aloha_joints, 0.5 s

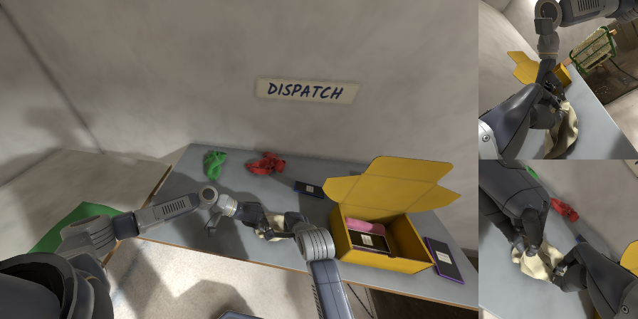R joints 17 -2 -35 113 -10 -73 12, 431 -106 58, 3 1 -100, 100 8 4, 0, tips 16 38 125, 17 53 126, 6 45 63, -10 43 56, -22 42 51. L joints 47 54 -102 85 120 -42 -81, 419 -15 75, 1 -47 -88, -2 88 -47, 0, tips 15 -47 123, 16 -62 125, 7 -45 63, -10 -43 56, -22 -42 51. Torso joints 615. Base. Head 10 42. Camera 115 15 683, 73 13 -67, 17 -98 0
[0.828, 0.936, -1.777, 1.479, 2.097, -0.740, -1.416, 0.00, 0.015, -0.047, 0.123, 0.016, -0.062, 0.125, 0.007, -0.045, 0.063, -0.010, -0.043, 0.056, -0.022, -0.042, 0.051, 0.295, -0.042, -0.606, 1.969, -0.166, -1.266, 0.214, 0.00, 0.016, 0.038, 0.125, 0.017, 0.053, 0.126, 0.006, 0.045, 0.063, -0.010, 0.043, 0.056, -0.022, 0.042, 0.051, 0.615, 0.000, 0.000, 0.000, 0.175, 0.735]

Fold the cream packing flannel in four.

[0.836, 1.051, -1.702, 1.522, 2.129, -0.801, -1.316, 0.00, 0.016, -0.053, 0.121, 0.017, -0.055, 0.123, 0.007, -0.045, 0.062, -0.010, -0.043, 0.056, -0.021, -0.042, 0.051, 0.233, 0.147, -0.648, 2.009, -0.115, -1.415, 0.285, 0.00, 0.016, 0.049, 0.121, 0.019, 0.040, 0.121, 0.006, 0.045, 0.063, -0.010, 0.043, 0.056, -0.021, 0.042, 0.051, 0.614, 0.000, 0.000, 0.000, 0.175, 0.735]
